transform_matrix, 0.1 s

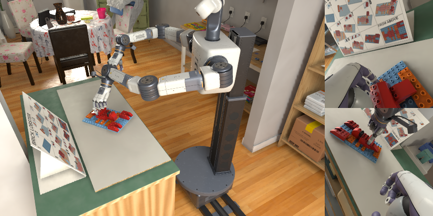R 562 -286 126, 0 0 -100, 64 77 0, 21, tips 17 22 107, 17 72 108, 6 44 74, -10 40 66, -21 39 60. L 667 9 64, 1 0 -100, -56 -83 -1, 39, tips 15 -10 125, 15 -83 126, 6 -45 63, -10 -42 56, -22 -42 51. Base. Camera 497 1186 888, -12 -80 -58, -99 16 -1
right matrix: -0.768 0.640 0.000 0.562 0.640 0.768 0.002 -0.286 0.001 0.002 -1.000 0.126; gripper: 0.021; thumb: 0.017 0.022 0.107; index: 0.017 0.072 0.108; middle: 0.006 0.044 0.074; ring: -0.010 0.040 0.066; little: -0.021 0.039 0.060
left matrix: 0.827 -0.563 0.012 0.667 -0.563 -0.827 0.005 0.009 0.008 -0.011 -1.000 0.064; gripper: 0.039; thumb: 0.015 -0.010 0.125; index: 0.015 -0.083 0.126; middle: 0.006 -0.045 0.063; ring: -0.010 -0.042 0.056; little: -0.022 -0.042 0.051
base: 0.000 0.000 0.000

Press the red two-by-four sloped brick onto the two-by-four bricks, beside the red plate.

right matrix: -0.768 0.640 0.000 0.562 0.640 0.768 0.002 -0.286 0.001 0.001 -1.000 0.126; thumb: 0.017 0.021 0.107; index: 0.016 0.072 0.107; ring: -0.010 0.040 0.065
left matrix: 0.827 -0.563 0.012 0.667 -0.563 -0.827 0.006 0.009 0.006 -0.012 -1.000 0.057; gripper: 0.023; thumb: 0.017 -0.039 0.120; index: 0.018 -0.055 0.121; ring: -0.010 -0.043 0.056; little: -0.021 -0.041 0.052
